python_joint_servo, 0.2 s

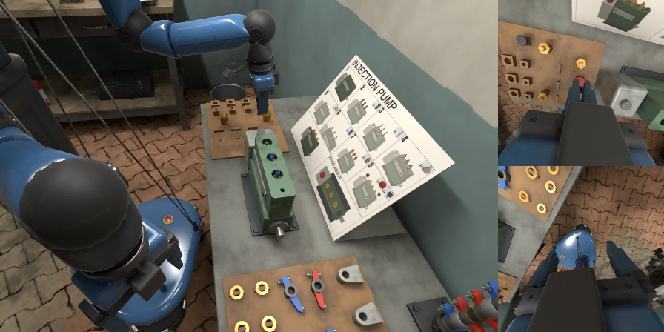R joints 30 -8 121 0 -113 0, 332 -360 182, 0 0 -100, -50 -87 0, 94. L joints -8 6 98 -3 -99 21, 487 168 139, 10 4 -99, 23 -97 -2, 9. Torso joints 795. Base. Camera 476 -474 590, -2 67 -74, 100 7 3
right.servo_j([0.520, -0.145, 2.117, 0.001, -1.973, 0.004])
right.gripper.move(0.094)
left.servo_j([-0.147, 0.098, 1.713, -0.055, -1.719, 0.372])
left.gripper.move(0.009)
torso.move(0.795)
base.move(0.000, 0.000, 0.000)

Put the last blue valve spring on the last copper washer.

left.servo_j([-0.248, 0.169, 1.694, -0.043, -1.805, 0.472])
left.gripper.move(0.007)
